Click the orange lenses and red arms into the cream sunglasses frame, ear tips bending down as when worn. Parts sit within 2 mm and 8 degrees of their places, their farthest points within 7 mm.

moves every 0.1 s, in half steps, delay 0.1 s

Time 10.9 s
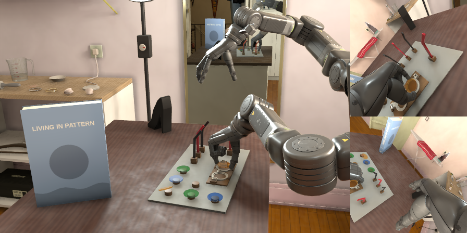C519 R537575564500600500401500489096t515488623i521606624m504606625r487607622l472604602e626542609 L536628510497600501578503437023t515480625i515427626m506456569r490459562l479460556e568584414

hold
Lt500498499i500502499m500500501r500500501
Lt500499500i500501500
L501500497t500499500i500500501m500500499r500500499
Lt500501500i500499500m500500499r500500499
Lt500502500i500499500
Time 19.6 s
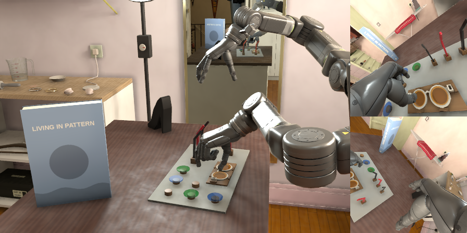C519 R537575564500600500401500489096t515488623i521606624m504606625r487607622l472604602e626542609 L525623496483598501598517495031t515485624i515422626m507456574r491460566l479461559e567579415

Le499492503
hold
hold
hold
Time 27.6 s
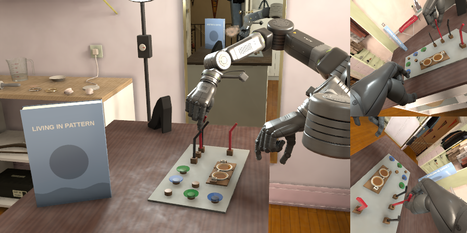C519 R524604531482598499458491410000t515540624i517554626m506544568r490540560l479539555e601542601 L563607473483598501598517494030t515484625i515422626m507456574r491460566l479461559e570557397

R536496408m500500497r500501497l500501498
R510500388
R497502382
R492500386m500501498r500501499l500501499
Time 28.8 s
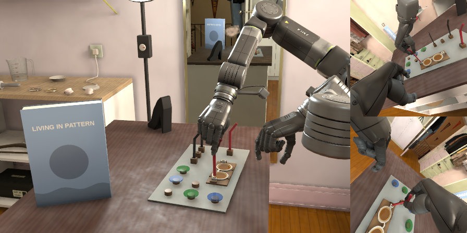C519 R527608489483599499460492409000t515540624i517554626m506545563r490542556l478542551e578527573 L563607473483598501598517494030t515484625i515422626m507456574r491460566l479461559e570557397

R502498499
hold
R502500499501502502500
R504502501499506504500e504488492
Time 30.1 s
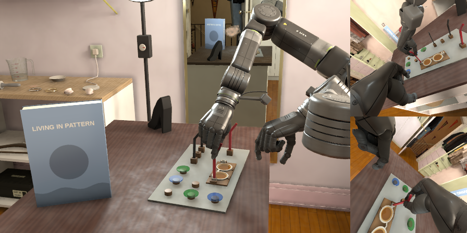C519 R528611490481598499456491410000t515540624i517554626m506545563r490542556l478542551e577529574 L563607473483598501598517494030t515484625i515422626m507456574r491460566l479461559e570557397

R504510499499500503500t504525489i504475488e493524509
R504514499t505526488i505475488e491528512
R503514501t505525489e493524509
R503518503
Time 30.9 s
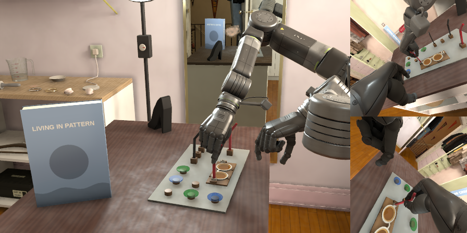C519 R528615490480598498457490411000t514542624i516554626m506545563r490543556l478542551e576535576 L563607473483599501598517494030t515484625i515422626m507456574r491460566l479461559e570557397

R504504501
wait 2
R503506501t505518493i504480492
Rt501506498i501493498
R502504499t500499500i500501500
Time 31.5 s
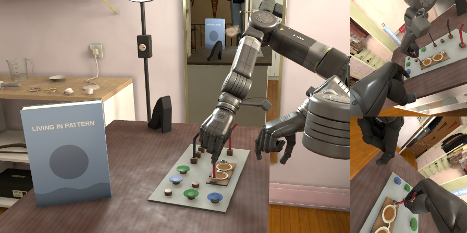C519 R528615490479598498457489411000t514542624i516555626m506545563r490543556l478542551e576535576 L563607473483598501598517494030t515484625i515422626m507456574r491460566l479461559e570557397

R501502497t500499500
R501500497t501498500i500501499
R503494497t501498500i500502500
R504484499t500494500i499505500m500500502r500499501l500499501e503498503
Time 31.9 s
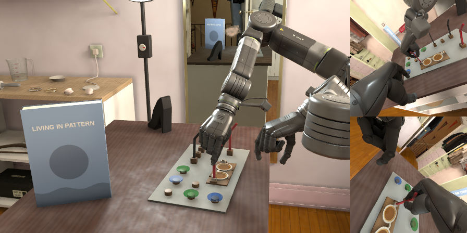C519 R528615490480598499456490411000t514539624i516557626m506545563r490543556l478542551e575535576 L563607473483599501598517494030t515484625i515422626m507456574r491460566l479461559e570557397

R504470501t501488500i499511499m500499505r500499504l500500503e510494509
R506448511501500502500t500484500i499514499m500499504l500499504e522496524
R513432525503500503500t501488500m500498505r500499507l501498506e536490536
R525436557504498505500m500498504
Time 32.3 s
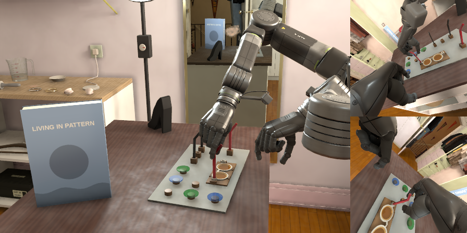C519 R529605493478598500457490410019t515523624i515571625m507543569r490541562l478540557e579534580 L563607473483599501598517494030t515484625i515422626m507456574r491460566l479461559e570557397

R536452587504496505500m500500506r500499504l500500502e580504579
R543472606502496506500r500500502l500500502e593528592
R545482611502498506500m500501502r500500502
R545488611504498505500m500501501
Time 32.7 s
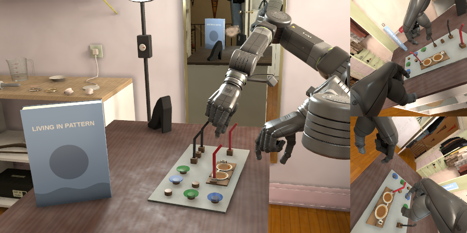C519 R536600511474597500459489409021t515522624i515572625m507543574r490541565l478540559e597538597 L563607473483598501598517494030t515484625i515422626m507456574r491460566l479461559e570557397

R543488610l501499501
R541492600503496503500
R536500587503496503500
R526508561503498503500
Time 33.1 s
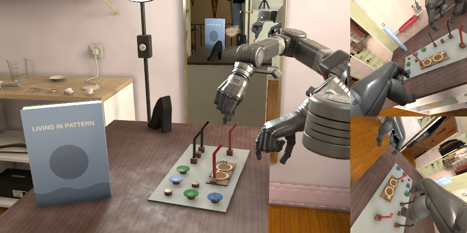C519 R543599530472596501461489409021t515522624i515572625m507544574r490541566l479539560e616557610 L563607473483598501598517494030t515484625i515422626m507456574r491460566l479461559e570557397

R516512537
R507510514504500501500
hold
hold
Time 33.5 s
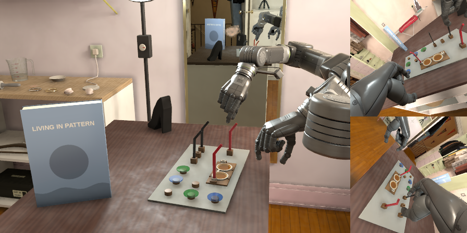C519 R545601535471596503462491408021t515522624i515572625m507544574r490541566l479539560e620564612 L563607473483598501598517494030t515484625i515422626m507456574r491460566l479461559e570557396

hold
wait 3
R500496500
hold
hold
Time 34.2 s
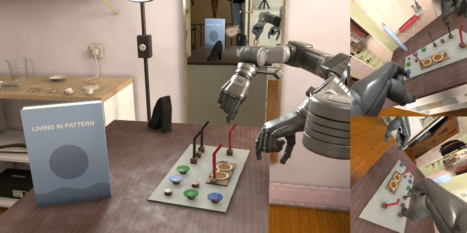C519 R545601536471596503461491408021t515522624i515572625m507544574r490541566l479539560e620564612 L563607473483598501598517494030t515484625i515422626m507456574r491460566l479461559e570557397

hold
R502508499t500502500i500498500
R504522499t500504500i500496500
R504544499498500501500t500504500
R502556499t500504500i500496500
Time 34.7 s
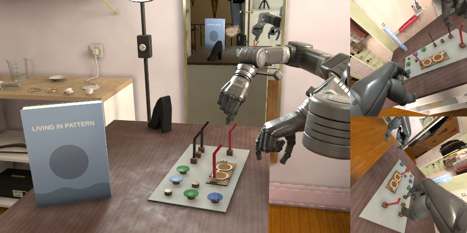C519 R545603536471596503461491408018t515524624i515570625m507544574r490541566l479539560e620565612 L563607473483598501598517494030t515484625i515422626m507456574r491460566l479461559e570557397

R502552499t500503500i500496500
R503536497t500503500i500496500
R503518497t500503500i500496500
Rt500504500i500496500
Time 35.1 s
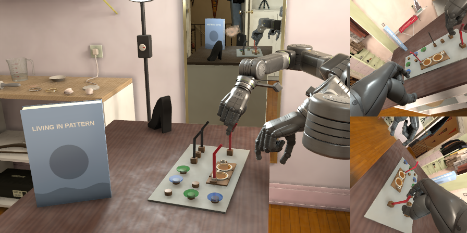C519 R545613536471596502461490408011t515528624i515565625m507544574r490541566l479539560e621567612 L563607473483598501598517494030t515484625i515422626m507456574r491460566l479461559e570557397

Ri500496500
Rt499503500i500496500
Rt500503500i501496500
Rt500504500i501496500
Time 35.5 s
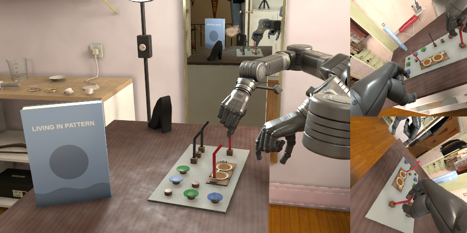C519 R545613536471596502461490408005t515532624i516560625m507544574r490541566l479539560e621567612 L563607473483598501598517494030t515484625i515422626m507456574r491460566l479461559e570557397

Rt500504500i501496500
R502496499t500504500i500496500
R502488499t500504500i500496500
R501478497t500504500i500495500
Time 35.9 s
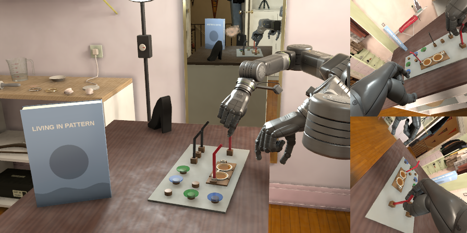C519 R545613536471596502461490408000t515537624i516556626m507544574r490541566l479539560e621567612 L563607473483598501598517494030t515484625i515422626m507456574r491460566l479461559e570557397

R498460490t500504500i501495500
R492448477t500502499i501497499
R480454450t500506498i501494497m500500498r500500498l500501498
R470474424t501511496i502490495m500500497r500500497l501500497e420400463
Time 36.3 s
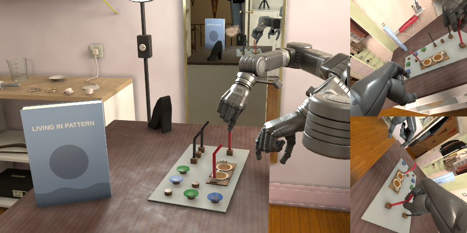C519 R544606533471596502461490408000t515537625i517553626m507544574r490541566l479539560e616559611 L563607473483598501598517494030t515484625i515422626m507456574r491460566l479461559e570557397

R469498416t501514495i501493496m500500497l501500497e413410453
R475514426499500498500t502516495i502490496m500500497r500500497l501500497
R485518454t502514496i502488496m500500497r500500497
R494518479t502512497m500500497r500500497l500500498
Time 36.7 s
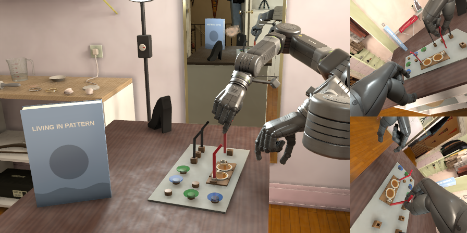C519 R538606519472596502461491408000t515540624i517554626m507544570r490540562l479539556e602544602 L563607473483599501598517494030t515484625i515422626m507456574r491460566l479461559e570557397

R500510494i501485495m500500497r500500497l500500498
hold
Ri501486495m500500497r500501497l500501498
hold
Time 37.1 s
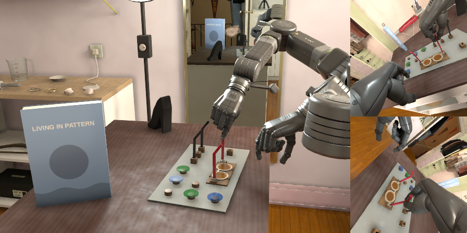C519 R537608517472596502461490408000t515539625i516552626m507544567r490540559l479539554e601544602 L563607473483598501598517494030t515484625i515422626m507456574r491460566l479461559e570557397

Rt503514495i502489495m500500497r500501498l500501498
R501498497502498499500
R501498497504492494500
R499500496506490493500i502487495m500501499r499501499l500501499
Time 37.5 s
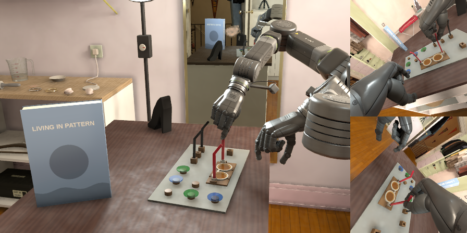C519 R537608517472596502462491408000t515540625i516553626m507544564r490541557l478541551e600544601 L563607473483598501598517494030t515484625i515422626m507456574r491460566l479461559e570557397

R499504496
R501508497
R504508499
R504506499
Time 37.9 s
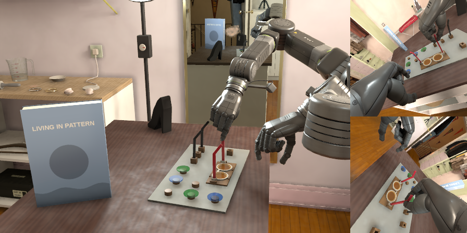C519 R537610517474597503465494406000t515540624i516554626m507545563r490542556l478542551e598543600 L563607473483598501598517494030t515484625i515422626m507456574r491460566l479461559e570557397

hold
hold
hold
R503504501498496501500t503514495i503484494r500501500
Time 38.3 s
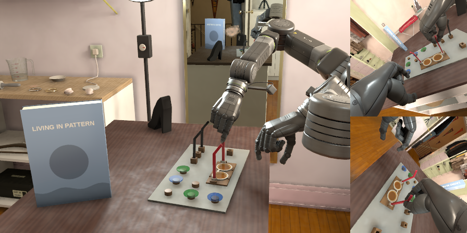C519 R537610517474597503465494406000t515540624i516554626m507545563r490542556l478542551e598543600 L563607473483598501598517494030t515484625i515422626m507456574r491460566l479461559e570557397

R503510503496494501500t504522490i505476489l501500501
R503514503496494501500t504525488i505473487
R503516501
R503520501
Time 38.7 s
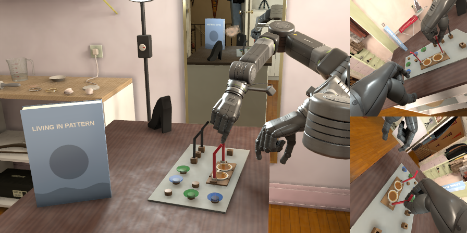C519 R537612517473596500469491405000t514541624i517553626m507545563r490543557l478542551e599545601 L564607473483598501598517494030t515484625i515422626m507456574r491460566l479461559e570557397

R504522501t505524489l500500499
R502514499
R504508499
hold
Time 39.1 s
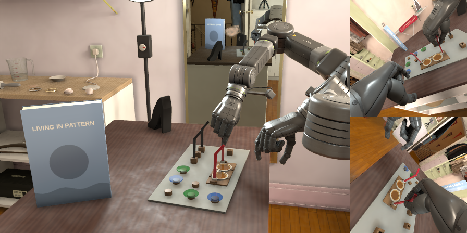C519 R537614518474596500469492405000t515541624i517553626m507545563r490543556l478542551e598546601 L563607473483599501598517494030t515484625i515422626m507456574r491460566l479461559e570557397

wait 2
R502504499t504518493i503479491
R502506499t501506498i501493498
R502504499t500499500i500501500
R504502499t500499500i499501500
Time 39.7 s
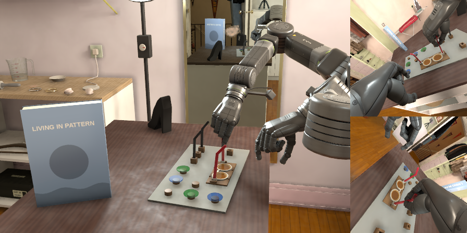C519 R537615517473596500469492405000t514540624i517555626m507545563r490543556l478542551e598546601 L563607473483598501598517494030t515484625i515422626m507456574r491460566l479461559e570557397

R501498497t500498500i499502500
R501494497t500498500
R502484499t500495500i499506499m500500502r500499501l500499501
R504472499t501489500i499512500r500498504
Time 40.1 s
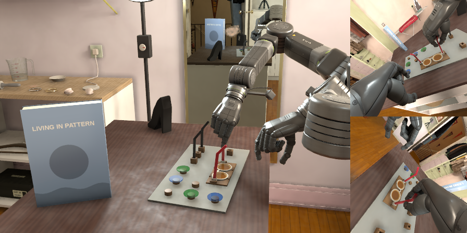C519 R537613518474597501468492405001t514535624i516558626m507545564r490542557l478541551e598546601 L563607473483598501598517494030t515484625i515422626m507456574r491460566l479461559e570557397

R504446499t501484500i499515499m500499507l500499504
R501424497t500489500m500499504r500498504
R501410497t500494500m500499507r500499505l501499506
R501412497m499500505l501500503
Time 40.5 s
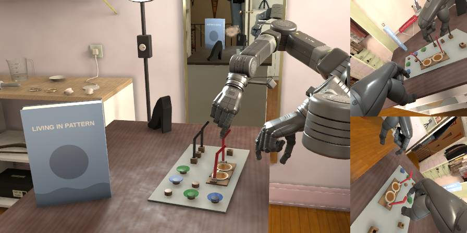C519 R537599517474596501468492405020t515523624i515572625m507543571r490540563l478540557e601543602 L563607473483598501598517494030t515484625i515422626m507456574r491460566l479461559e570557397

R503430497r500501503l500500503
R501454497m500500502r500500502l500500502
R502478499
Rm500500501r500500501
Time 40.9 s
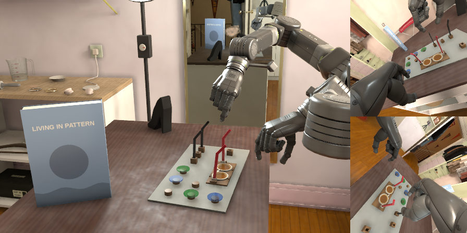C519 R537591517474596501469492405021t515522624i515572625m506543574r490540566l478540559e603540601 L563607473483598501598517494030t515484625i515422626m507456574r491460566l479461559e570557397

hold
Rl501499501
hold
Rt505502501i500504500m500500501
Rt529516498i500519499m500500514r500499505l500500501
Rt548536485i503547491m498529546r499509534l499500514
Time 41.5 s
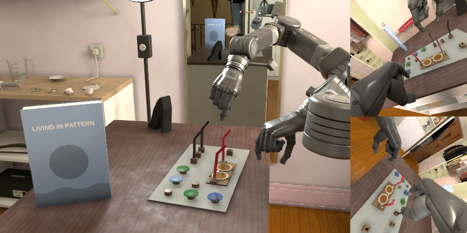C519 R537591517474596501469492405020t524525625i515579625m506543578r490540567l479539560e603540602 L563607473483598501598517494030t515484625i515422626m507456574r491460566l479461559e570557397

Rt546554468i507556480m497582544r494551553l492522540
Rt519561457i508544477m499601513r493596530l483565536
Rt492549463i509525481m501575485r494588500l482578511
Rt487526480l487559486
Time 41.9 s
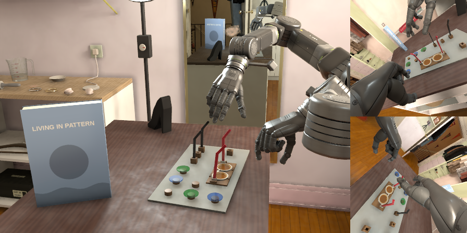C519 R537592517474597501469492405031t568593581i524638603m504640613r483625613l463597603e603540601 L563607473483598501598517494030t515484625i515422626m507456574r491460566l479461559e570557397

Rt493508494i503502498l497523486
Ri499483510m500492505r501499500l499506494
Rt502497502i497459514m500468513r502481509l501494504
Rt502496504i497451504m500449507r503458509l505473511
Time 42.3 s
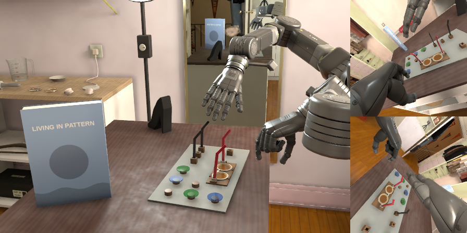C519 R537592517474596501469492405003t561600577i524611613m505625619r484625611l460615592e603540601 L563607473483598501598517494030t515484625i515422626m507456574r491460566l479461559e570557397

Rt503495504i498461495m500452497r503450500l507457506
Rt503497502i499481494m500471493r502463492l506462496
Rt502498501i500492497m500489496l503478493
Ri500497498m500495497
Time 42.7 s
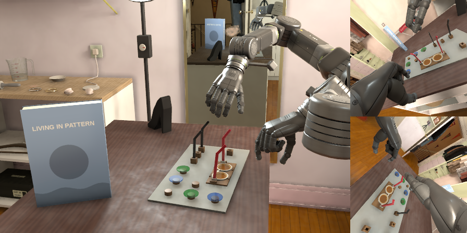C519 R537592517474596501469492405000t564596580i523582606m505586613r487580606l467572593e603540602 L563607473483598501598517494030t515484625i515422626m507456574r491460566l479461559e570557397

Rl501496499
R502498493r500499500l501498499
R502502482498500501500
R501508461494498500500
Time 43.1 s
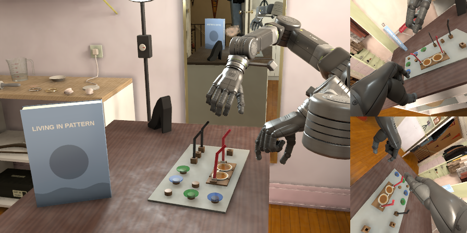C519 R537592516474596500469492405000t564596580i523581605m505584611r487578606l468569591e602540601 L563607473483598501598517494030t515484625i515422626m507456574r491460566l479461559e570557397

R500516436489496500500
R498520413487496498500
R497526399482496498500
R496528391480496499500
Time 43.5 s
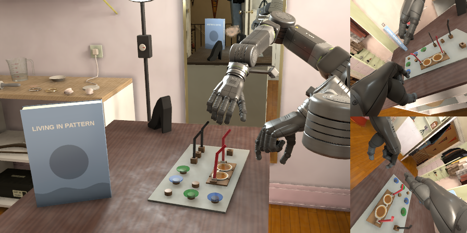C519 R537596501475596492471484406000t564596580i523581605m505584611r487578606l468569591e593535593 L563607473483598501598517494030t515484625i515422626m507456574r491460566l479461559e570557397

R495530389480496499500e426480427
R493546405482496498500e427504435
R485572437487496498500e434534454
R479592472e444560476
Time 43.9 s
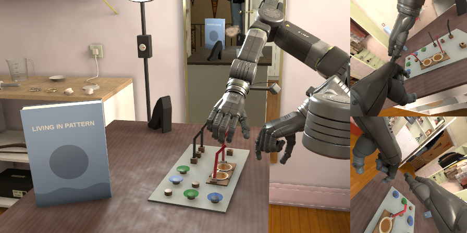C519 R534608482477595480473474407000t564596580i523581605m505584611r487578606l468569591e579534580 L563607473483598501598517494030t515484625i515422626m507456574r491460566l479461559e570557397

R476592494e457572492
R480576503e470564500
R487552505
R492534503
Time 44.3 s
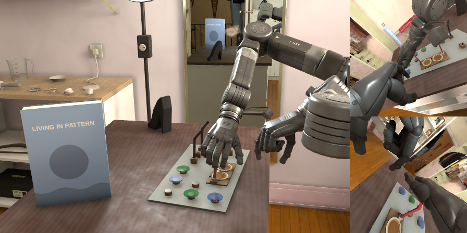C519 R531621482477595479473473407000t564596580i523581605m505584611r487578606l468569591e573546579 L563607473483598501598517494030t515484625i515422626m507456574r491460566l479461559e570557397

R494520500
R494516500
R490510502
R488506502
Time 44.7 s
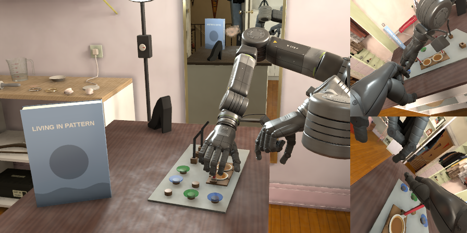C519 R529624482477595479473473407000t564596580i523581605m505584611r487578606l468569591e572548579 L563607473483598501598517494030t515484625i515422626m507456574r491460566l479461559e570557397

R486508503
R488508502500500500500
hold
hold
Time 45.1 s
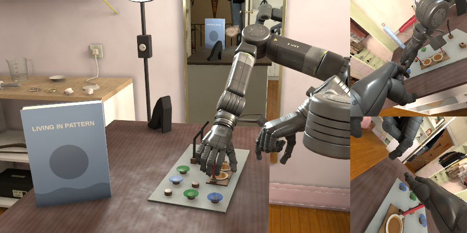C519 R527624482477595479474473407000t564596580i523581605m505584611r487578606l468569591e571545577 L563607473483598501598517494030t515484625i515422626m507456574r491460566l479461559e570557397

hold
R498518505
R495526508
R495534510
R493540511
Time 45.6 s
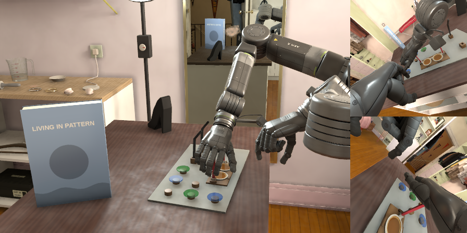C519 R527624482476595479474472408000t564596580i523581605m505584611r487578606l468569591e571546576 L564607473483598501598518494030t515484625i515422626m507456574r491460566l479461559e570557397

R495542510
hold
R495532508
R495520508
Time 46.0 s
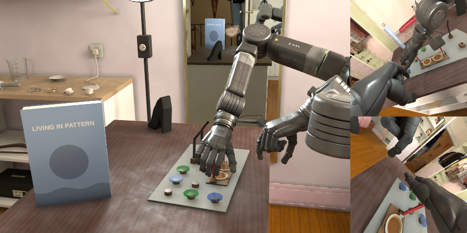C519 R527624482476595479473473407000t564596580i523581605m505584611r487578606l468569591e571545576 L564607473482598501598518494030t515484625i515422626m507456574r491460566l479461559e570557397

R498508505
R499496504
R503484503
R506470500
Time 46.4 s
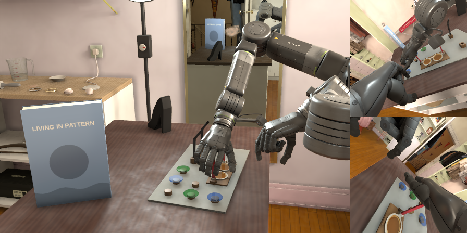C519 R527623483477595480473474407000t564596580i523581605m505584611r487578606l468569591e571542575 L563607473483599501598517494030t515484625i515422626m507456574r491460566l479461559e570557397

R513444495
R516424492
R514428493e531396452
R509446495e527432469
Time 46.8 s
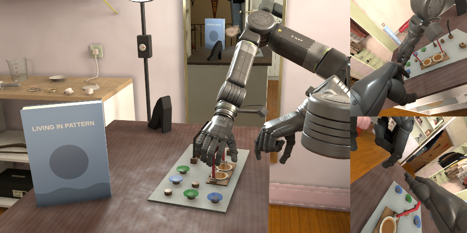C519 R529613482476595479474473408000t564596580i523581605m505584611r487578606l468569591e576526570 L563607473483598501598517494030t515484625i515422626m507456574r491460566l479461559e570556397

R508460497e520466491
R508462497e519476499
R508460497e519476499
R509464497e517480500
